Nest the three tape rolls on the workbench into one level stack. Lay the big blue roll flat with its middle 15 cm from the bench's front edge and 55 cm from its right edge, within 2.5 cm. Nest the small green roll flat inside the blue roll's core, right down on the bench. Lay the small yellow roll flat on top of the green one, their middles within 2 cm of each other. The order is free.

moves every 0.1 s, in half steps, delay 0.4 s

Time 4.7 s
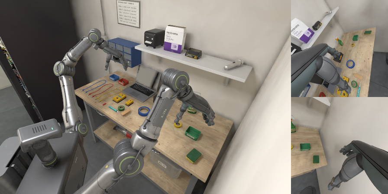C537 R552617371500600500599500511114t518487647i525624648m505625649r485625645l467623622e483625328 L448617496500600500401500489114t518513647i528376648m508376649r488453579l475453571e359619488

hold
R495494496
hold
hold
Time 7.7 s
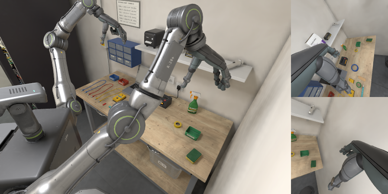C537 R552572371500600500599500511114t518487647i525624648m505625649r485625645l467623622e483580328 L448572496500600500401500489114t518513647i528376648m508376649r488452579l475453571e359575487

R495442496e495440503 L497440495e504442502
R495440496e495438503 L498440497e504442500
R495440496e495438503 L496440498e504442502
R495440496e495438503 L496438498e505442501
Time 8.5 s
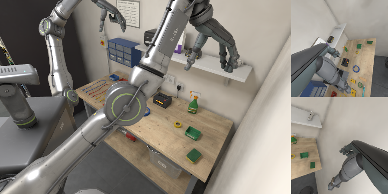C537 R552552371500600500599500511114t518487647i525624648m505625649r485625645l467623622e483560328 L448553496500600500401500489114t518513647i528376648m508376649r488453579l475453571e359554488

R495442496e497440502 L498440497e504442502
R495444496e502446503 L498442497e505446504
R495450496e511458503 L495448496e503452512
R495460496e513466502 L496458498e504462514
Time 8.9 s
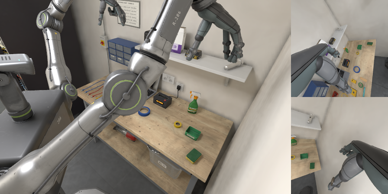C537 R552543371500600500599500511114t518487647i525624648m505625649r485625645l467623622e483551328 L448544496500600500401500489114t518513647i528376648m508376649r488452579l475453571e359545488

R495470496e508474502 L498468497e505472511
R495482496
R497490495
hold
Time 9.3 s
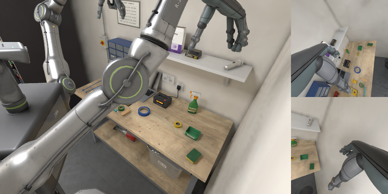C537 R552536371500600500599500511114t518487647i525624648m505625649r485625645l467623622e484545328 L448536496500600500401500489114t518513647i528376648m508376649r488453579l475453571e359539488

hold
hold
L495496496
R495498496
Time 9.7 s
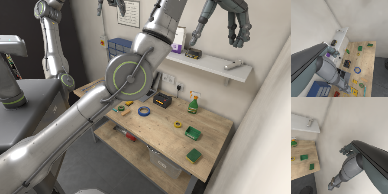C537 R552533371500600500599500511114t518487647i525624648m505625649r485625645l467623622e486542328 L448534496500600500401500489114t518513647i528376648m508376649r488452579l475453571e359535490

L501500497t500498501i500504501m500502500
L516516500501502502500t500495501i500508501m500505500
L536536502503504505500t500492501i500510500m500508500
L560566506505508509500t500490501i500510500m500510500
L578588509506510510500t500490500i500509500m500511500
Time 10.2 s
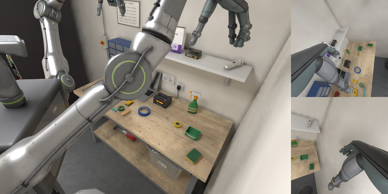C537 R552533371500600500599500511114t518487647i525624648m505625649r485625645l467623622e485542327 L448534496500600500401500489114t518513647i528376649m508376649r488452579l475453571e359535489

L586608511506512510500i500504500m500505500
L586618511505512509500i500503500m500505500
L578624509505514509500t500499498m500504500
L571628506502514508500
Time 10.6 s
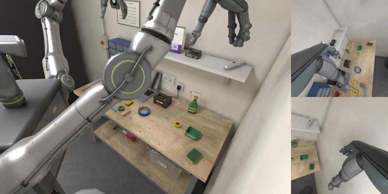C537 R552533371500600500599500511114t518487647i525624648m505625649r485625645l467623622e485542328 L453538497498600501400498491102t518506648i528388649m508384649r488453579l475453571e362535491

L565632503502514508500t500497500i500501500m500501500
L559636501501514506500
L552640501501516506500
L547642500500516504500
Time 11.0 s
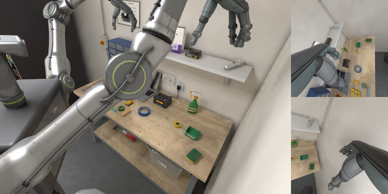C537 R552533371500600500599500511114t518487647i525624648m505625649r485625645l467623622e485542328 L468559500491599505400491499087t518498648i528393649m508393649r488453579l475453571e371539496

L539644499499514505500
L532646499498514504500
L524648497497512502500
L517648497496512500500
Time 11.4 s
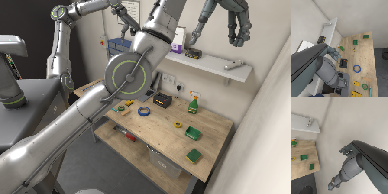C537 R552533371500600500599500511114t518487647i525624648m505625649r485625645l467623622e485542327 L478581501486599506401486507084t518496648i528394649m507393649r488453579l475453571e378544501

L510648497495512499500
L501648497493510500500
L495648499492510498500
L486648499491506496500
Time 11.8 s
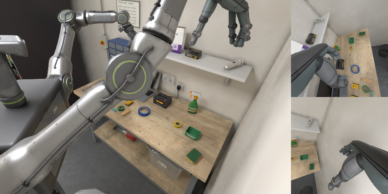C537 R552533371500600500599500511114t518487647i525624648m505625649r485625645l467623622e485542327 L484604501484598506403483514084t518496648i528394649m507393649r488453579l475453571e383551506

L478648502492504495500e495586538
L473648505491502494500e485598542
L465646512493500492500e484576528
L457642514493498492500e485552518
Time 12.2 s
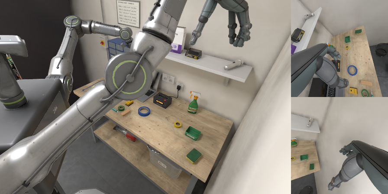C537 R552533371500600500599500511114t518487647i525624648m505625649r485625645l467623622e485542327 L485628501483599503404483521084t518496648i528394649m507393649r488453579l475453571e385559511

L450636521495496491500e487532510
L443630525497494490500e473552514
L437626531497492490500e459566518
L429622536498488489500e448584518
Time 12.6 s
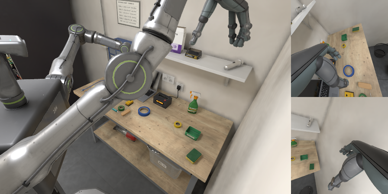C537 R552533371500600500599500511114t518487647i525624648m505625649r485625645l467623622e486542327 L482653502486599498403487522084t518496648i528394649m507393649r488453579l475453571e383572516

L421620543502488492500e440578513
L413616546505486492500e434580510
L407610547508486493500e429580506
L404606547508486493500e418588500
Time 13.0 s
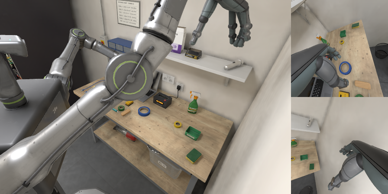C537 R552533371500600500599500511114t518487647i525624648m505625649r485625645l467623622e486542327 L476672506490599495402491520084t518496648i528394649m507393649r488453579l475453571e380577518

L405608544508486493500e408610495
L411612542506488494500e400636486
L426612533506490494500e405656478
L445608524505492497500e419662470
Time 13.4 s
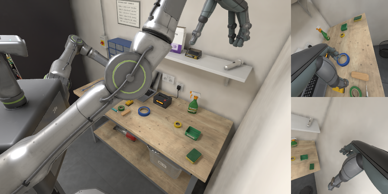C537 R552533371500600500599500511114t518487647i525624648m505625649r485625645l467623622e486542327 L462694514496600496401496512084t518496648i528394649m507393649r488452579l475453571e368591519

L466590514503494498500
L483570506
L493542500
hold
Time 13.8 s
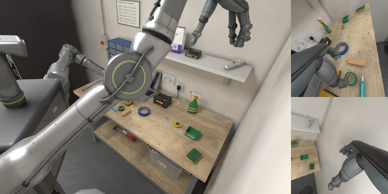C537 R552533371500600500599500511114t518487647i525624648m505625649r485625645l467623622e485542327 L449712521500600499400500505084t518496648i528394649m507393649r488453579l475453571e353612517

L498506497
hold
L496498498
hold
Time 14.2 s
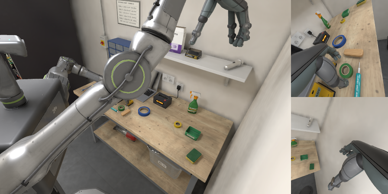C537 R552533371500600500599500511114t518487647i525624648m505625649r485625645l467623622e486542327 L446724523500600499400500503084t518496648i528394649m507393649r488452579l475453571e349627513

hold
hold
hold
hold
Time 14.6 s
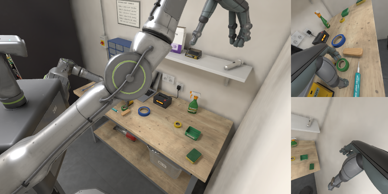C537 R552533371500600500599500511114t518487647i525624648m505625649r485625645l467623622e486542327 L446724523500600500400500504084t518496648i528394649m507393649r488452579l475453571e348627513

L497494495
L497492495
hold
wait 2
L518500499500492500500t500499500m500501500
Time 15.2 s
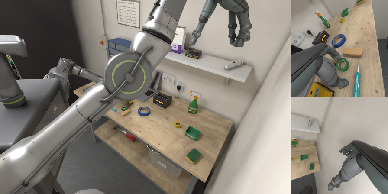C537 R552533371500600500599500511114t518487647i525624648m505625649r485625645l467623622e485542327 L446724523500600500400500503084t518496648i528394649m507393649r488452579l475453571e348626513

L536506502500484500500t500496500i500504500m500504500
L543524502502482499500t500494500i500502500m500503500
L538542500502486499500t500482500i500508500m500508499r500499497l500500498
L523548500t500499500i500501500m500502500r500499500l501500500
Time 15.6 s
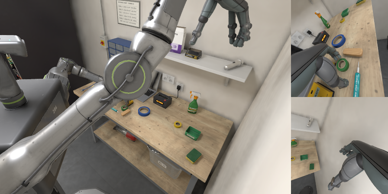C537 R552533371500600500599500511114t518487647i525624648m505625649r485625645l467623622e486542327 L446724523500600500400500503084t518496648i528394649m507393649r488452579l475453571e349626513

L511542498r500500501l500500501
L502526496l500500501
L498512497m500499500
hold
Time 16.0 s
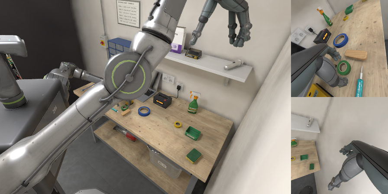C537 R552533371500600500599500511114t518487647i525624648m505625649r485625645l467623622e485542327 L452728523500600500400500495067t518484648i528399649m507399649r488452577l475453570e351639511

hold
hold
hold
L498500497t500496500i500503500m500503500
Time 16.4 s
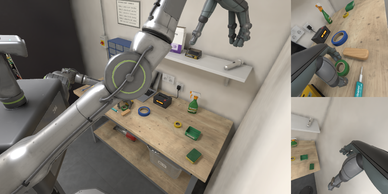C537 R552533371500600500599500511114t518487647i525624648m505625649r485625645l467623622e486542327 L453733523500600500400500494075t518491648i528397649m507398649r488452579l474453571e351644509

L498500497t500492500i500506500m500507500
L498500497t500489500i500509500m500510500
Lt500488500i500511500m500511500
L499498498t500490500i500511500m500511500
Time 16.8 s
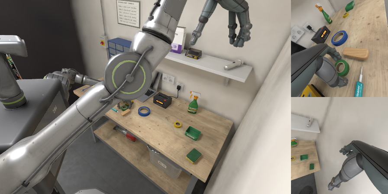C537 R552533371500600500599500511114t518487647i525624648m505625649r485625645l467623622e486542327 L453733523500600500400500494075t518490648i528398649m507398649r488452579l474453571e351645509

Lt500502500i500503500m500501500
Lt500491499i500502500m500503499r500500498l501500499
Lt501479496i499506498m500507497r500500496l501500497
Lt502471495i499510498m500512497
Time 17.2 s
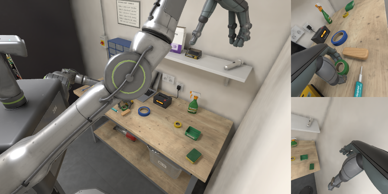C537 R552533371500600500599500511114t518487647i525624648m505625649r485625645l467623622e485542327 L453733523500600500400500494055t518481648i528409650m507408650r488452579l474453571e351645508

L498494497t502474495i499511498m500512497r500500496l501500497
L498474497t502473494i499514498m499515496r500500497l501499497
L500450496r500500497
L510422489501498502500r500499497l500500497
L525406476499494503500r500499497l500500497
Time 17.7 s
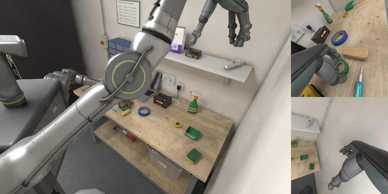C537 R552533371500600500599500511114t518487647i525624648m505625649r485625645l467623622e485542327 L453734523500600500400500494054t518480648i528408649m508408649r488452576l475453568e351645508

L554416453498490501500
L579438433500486500500m500515496r500499497l500499497
L599466421500482500500
L608482416500480500500
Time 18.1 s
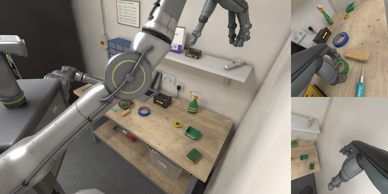C537 R552533371500600500599500511114t518487647i525624648m505625649r485625645l467623622e486542327 L454726523500600500400500494053t519479648i528409649m507408649r489452572l475453565e352635513

L610492415500478500500t501473494r499499498l500499499
L610494412500476500500
L609496410502476499500
L611496409502476499500r500498499l500499500
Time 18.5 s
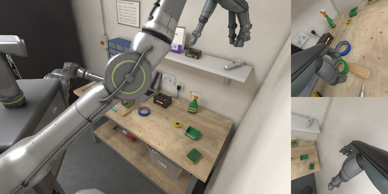C537 R552533371500600500599500511114t518487647i525624648m505625649r485625645l467623622e485542327 L466717513499600500401499486053t519479648i529409649m507408649r489451568l474452561e360642512

L611496409502478499500
L611498409500478500500
L608504411500480500500
L602514414500482500500
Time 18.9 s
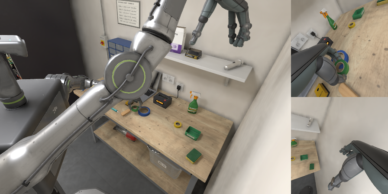C537 R552533371500600500599500511114t518487647i525624648m505625649r485625645l467623622e485542327 L484717500499600500404499473053t518479648i529409649m507408649r488450567l474451561e376667502

L586532426500486500500
L568546442502488499500
L541552463
L518548480
